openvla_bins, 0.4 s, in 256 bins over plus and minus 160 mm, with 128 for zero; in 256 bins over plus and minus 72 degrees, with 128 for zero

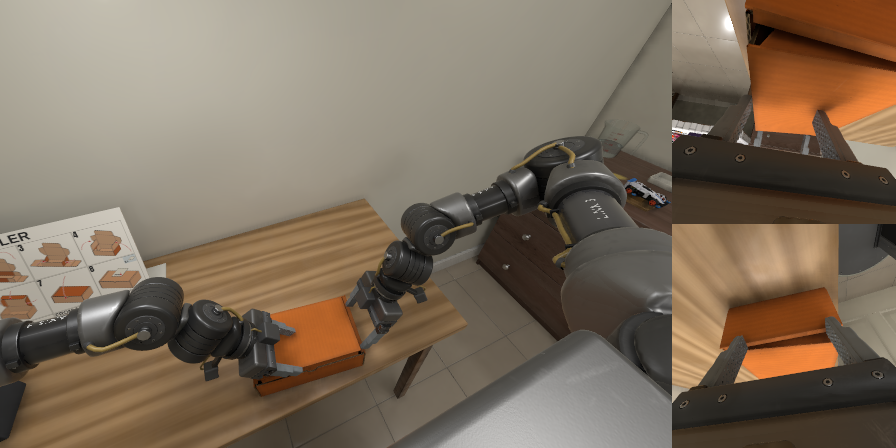R 52 228 646, -40 74 55, 28 67 -69, 96. L -93 266 585, 59 45 66, -28 -66 70, 74. Base. Head -25 44. Camera 693, 0 -72 -69

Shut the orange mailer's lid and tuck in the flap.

128 128 128 128 128 128 222 128 130 129 114 131 125 205 128 128 128 128 128
